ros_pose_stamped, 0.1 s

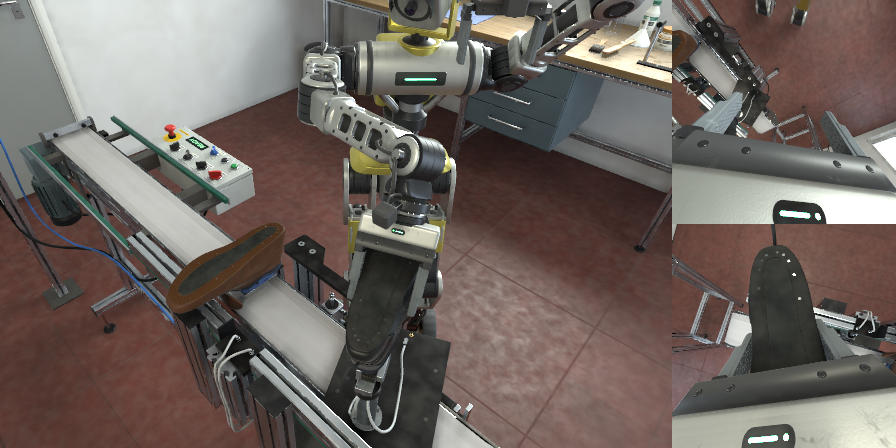R 698 -138 323, 48 -21 -85, -31 -95 6, 79. L 344 77 549, 0 0 -100, 0 100 0, 110. Camera 1134 -218 842, -76 2 -65, 2 100 1
right_pose: {position: {x: 0.6977, y: -0.1384, z: 0.3232}, orientation: {x: 0.951, y: -0.143, z: 0.265, w: 0.073}}
right_gripper: {position: 0.0791}
left_pose: {position: {x: 0.3445, y: 0.0768, z: 0.5489}, orientation: {x: 0.000, y: -1.000, z: 0.000, w: 0.001}}
left_gripper: {position: 0.1100}

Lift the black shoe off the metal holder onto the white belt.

right_pose: {position: {x: 0.6730, y: -0.1539, z: 0.3562}, orientation: {x: 0.949, y: -0.149, z: 0.268, w: 0.077}}
right_gripper: {position: 0.0706}
left_pose: {position: {x: 0.3429, y: 0.0771, z: 0.5490}, orientation: {x: 0.000, y: -1.000, z: 0.000, w: 0.000}}
